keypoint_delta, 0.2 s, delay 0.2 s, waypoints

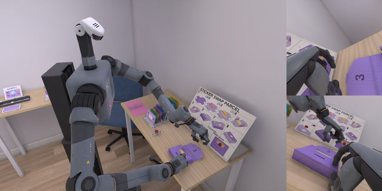R 166 832 652, 25 86 45, 81 -44 38, 7, tips 17 30 108, 26 64 108, 6 44 71, -13 41 63. L 320 810 780, 22 96 -17, -74 27 62, 17, tips 17 -23 108, 26 -69 109, 6 -44 75, -13 -40 67. Base. Camera 852, -2 50 86, 100 5 0

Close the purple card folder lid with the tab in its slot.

R502505500501499502490506497t500504499i499496500m500500502r500500501 L503504477480500547497509553t500500500i500499499m500500500r500500500 B500500500
